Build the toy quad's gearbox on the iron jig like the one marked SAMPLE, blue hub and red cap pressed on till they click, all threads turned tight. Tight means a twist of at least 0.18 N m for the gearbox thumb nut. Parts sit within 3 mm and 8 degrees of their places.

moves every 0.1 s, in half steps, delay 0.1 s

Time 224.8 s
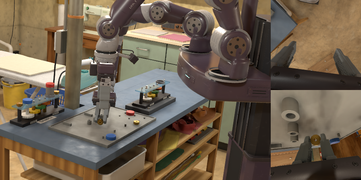C517 R473672693495575434599496488025e492562724 L480614582501600500513500401094e526505589

R502494498533496486500
R502494500533496486500
R504494500533494486500
R504494500533494488500
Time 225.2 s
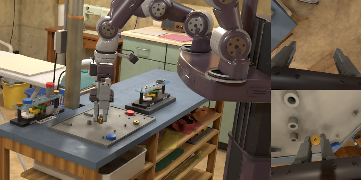C517 R473671693505589455599488488025e488553713 L480614582501600500513500401094e526505589

R502496500535494490500
R504498500535494490500
R502498500535494492500
R502498500534494494500
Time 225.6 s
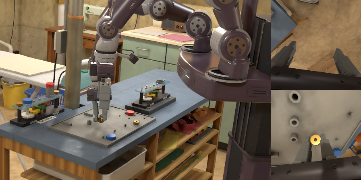C517 R473671693514597479598483488025e486548702 L480614582501600500513500401094e526505589

R502500500536494496500
R502500502536494496500
R502500502536494498500
R502502502536494500500
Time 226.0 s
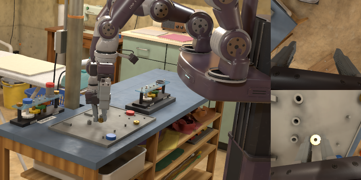C517 R473671693518598504598483488025e484548690 L480614582501600500513500401094e526505589

R500504502538494502500
R502504502538494504500
R500504502536494504500
R500504502536496506500
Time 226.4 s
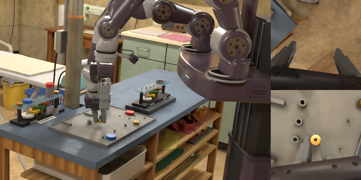C517 R473672693516594531598487488025e485551677 L480614582501600500513500401094e526505589

R502506504536498506500
R502506502536496506500
R500504502536496508500
R502504502534498508500
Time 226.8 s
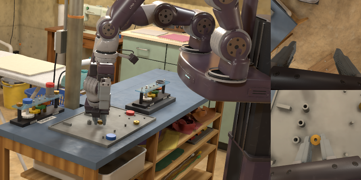C517 R473673693511583555599494488025e487559667 L480614582501600500513500401094e526505589

R502502500522500505500
R502500500
hold
hold
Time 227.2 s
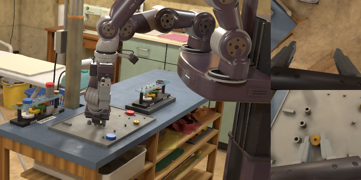C517 R473674693508573568599500488025e489566661 L480614582501600500513500401094e526505589

R502498502
hold
R502498502
R502498504
hold
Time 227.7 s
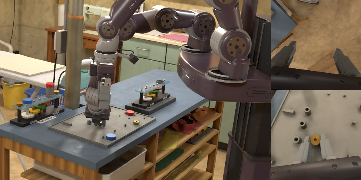C517 R473674693508573567599500488025e489566661 L480614582501600500513500401094e526505589

hold
hold
R502500500
R502502500
hold
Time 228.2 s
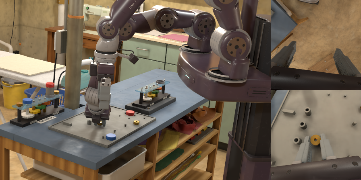C517 R473674694508573567599500488025e489566661 L480614582501600500513500401094e526505589

R502500500
R502502500
hold
R502500502
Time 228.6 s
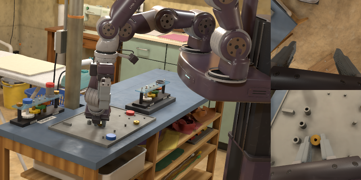C517 R473675694508573567599500488025e489567661 L480614582501600500513500401094e526505589

R502498502
hold
hold
R502498500
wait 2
R502498500500500500511
hold
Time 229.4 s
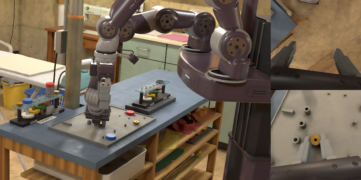C517 R473675694508573567599500488025e489567661 L480614582501600500513500401094e526505589

hold
hold
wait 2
R502494502494502500500
R502486502484506497500
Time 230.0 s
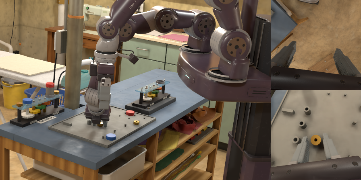C517 R473675694508574567599500488036e489567661 L480614582501600500513500401094e526505589

R502480500474510496500
R502478500470512496500
R502478502470512496500
R502478500470512496500
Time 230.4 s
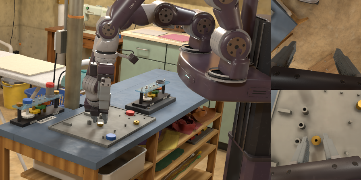C517 R473671694515585551598494481036e487558668 L480614582501600500513500401094e526505589

R502480500470512498500
R502482500470514500500
R502482500470514500500
R502482500470514502500
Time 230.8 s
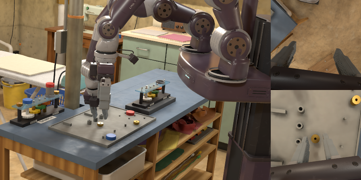C517 R473667694519594529596489474036e485548678 L480614582501600500513500401094e526505589

R504484500470514504500
R502488498470514504500
R502490498471514508500
R502490500477514513500
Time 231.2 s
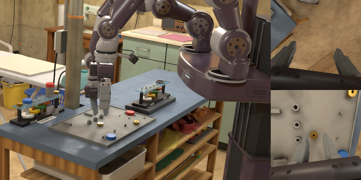C517 R473664694518598506593485467036e486542689 L480614582501600500513500401094e526505589

R502492500487510517500
R502496502501504522500
R500496500507500522500
hold
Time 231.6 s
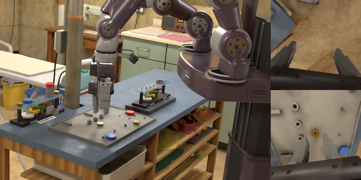C517 R473663694503600499593497463036e487538694 L480614582501600500513500401094e526505589

hold
hold
hold
hold
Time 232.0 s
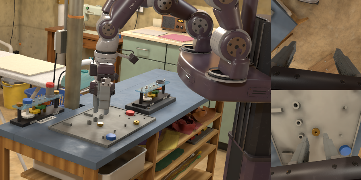C517 R472663694500600500593500463036e488537693 L480614582501600500513500401094e526505589

hold
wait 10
L502504500
R502496500e504500498 L502510500e498514500
Re506500498 L502516500e500522500
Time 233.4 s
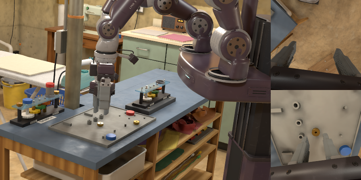C517 R472663694500600500593500463036e488537693 L480615582501600500513500401094e526505589

Re508502499 L502522500e500526500
Re510502499 L502528500e498530500
Re512504499 L502532498e498536500
Re514504499 L502534498e498538500
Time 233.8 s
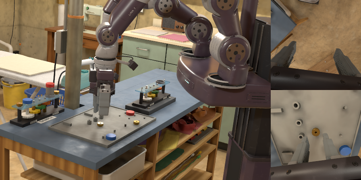C517 R472662694500600500593500463036e490537693 L480620582501600500513500401094e526511589

Re514504499 L502536500e498538500
Re514506499 L502538500e496538500
Re514506499 L502536500e496538500
R502500500e514508499 L502534500e498536500
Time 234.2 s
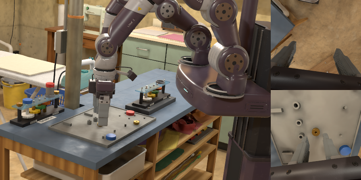C517 R472662694500600500593500463036e493538693 L480629582501600500513500401094e526519589

Re514508499 L502530500e500534500
Re514508497 L502526500e502532500
Re512508499 L502518500e502526500
R502500500e508506499 L504512500e500518500
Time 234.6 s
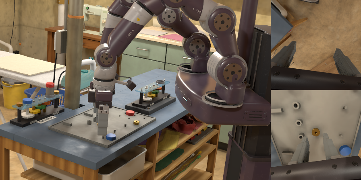C517 R473663694500600500593500463036e496539692 L480636582501600500513500401094e526527589

L504506500
hold
hold
hold
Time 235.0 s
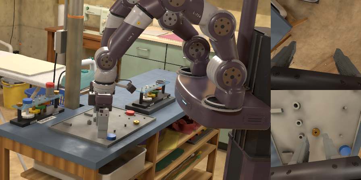C517 R473663694500600500593500463036e498540692 L480638582501600500513500401094e526529589

hold
R502516500
R502536500
R502544500
R502542500
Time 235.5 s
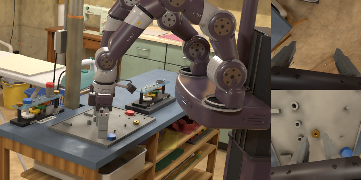C517 R473667694501600500593500463036e495544693 L480638582501600500513500401094e526529589

R502532500
R504522500
hold
hold
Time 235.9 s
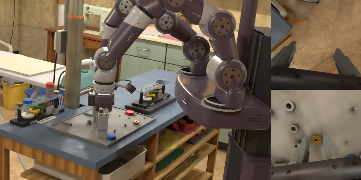C517 R473675694501600500593499463036e492550693 L480638582501600500513500401094e526529589

R500498498
R500500498500500502464
R502498500
hold
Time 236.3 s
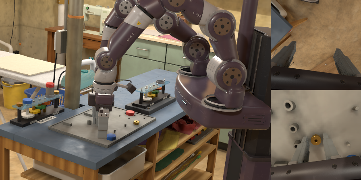C517 R472675694500600500593500463025e492550693 L480638582501600500513500401094e526529589

R502498500
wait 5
R502498498
hold
hold
hold
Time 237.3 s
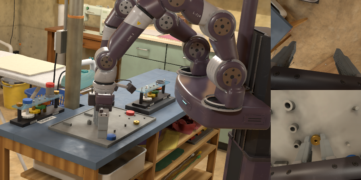C517 R473675694500600500593500463024e492550693 L480638582501600500513500401094e526529589

R502476500
R504454502502502500500
R513440517502506500500 L502498498
R524436536500512500500
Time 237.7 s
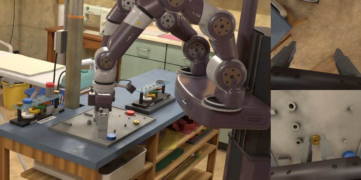C517 R473668694499600501592501462024e494546692 L480638582501600500513500401094e526529589

R540446557500516500500
R549460571500516498500
R553468578500518498500
R555468580500518498500
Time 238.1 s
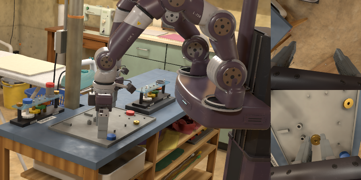C517 R482658708499600500587501451024e503535701 L480638582501600500513500401094e526529589

R555468578500518498500
R555468578502518498500
R555468580502516500500
R555468580502516500500
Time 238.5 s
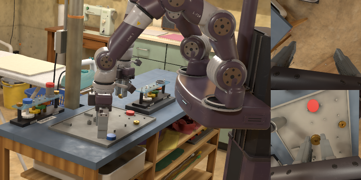C517 R493651725499600500580501440024e513528713 L480638582501600500513500401094e526529589

R555468578502518498500
R555468578500518498500
R555466580500518498500
R553468578502516498500
